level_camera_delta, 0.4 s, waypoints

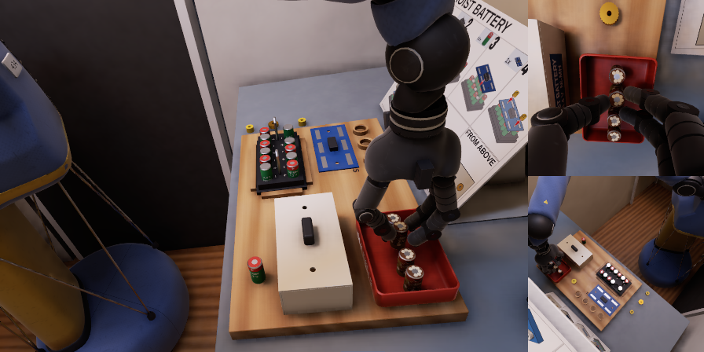R 141 426 355, 0 100 -1, 100 0 1, 14, tips 0 -19 176, 15 19 178, -15 15 177. Base. Camera 515, -9 64 76, 99 15 0

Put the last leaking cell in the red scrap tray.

R500511500500500500501t500499500i500501500m500501500 B500500500
